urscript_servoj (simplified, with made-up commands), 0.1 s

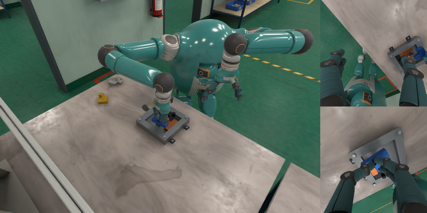R joints 97 90 -66 113 -72 98 30, 407 -322 109, -20 -3 -98, -93 -30 20, 1, tips 0 -5 144, 12 9 145, -12 18 146. L joints 133 31 -74 84 -68 96 -6, 433 -75 220, 0 0 -100, 0 -100 0, 126, tips 0 75 145, 12 -74 147, -12 -74 147. Torso joints 414. Base. Camera 1020 -411 763, -72 10 -68, 15 99 -1
right: servoj([1.6940, 1.5660, -1.1475, 1.9770, -1.2514, 1.7190, 0.5266])
right: rq_move(253)
right: set_thumb([0.000, -0.005, 0.144])
right: set_index([0.012, 0.009, 0.145])
right: set_middle([-0.012, 0.018, 0.146])
left: servoj([2.3230, 0.5469, -1.2982, 1.4682, -1.1882, 1.6741, -0.1087])
left: rq_move(0)
left: set_thumb([0.000, 0.075, 0.145])
left: set_index([0.012, -0.074, 0.147])
left: set_middle([-0.012, -0.074, 0.147])
set_torso([0.414])
set_base([0.000, 0.000, 0.0000])

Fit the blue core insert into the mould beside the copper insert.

right: servoj([1.6824, 1.5744, -1.1502, 1.9858, -1.2472, 1.7085, 0.5505])
right: rq_move(255)
right: set_thumb([0.000, 0.009, 0.136])
right: set_index([0.012, 0.003, 0.143])
right: set_middle([-0.012, 0.001, 0.140])
left: servoj([2.3232, 0.5474, -1.2983, 1.4695, -1.1883, 1.6740, -0.1079])
set_base([0.000, 0.000, -0.0001])
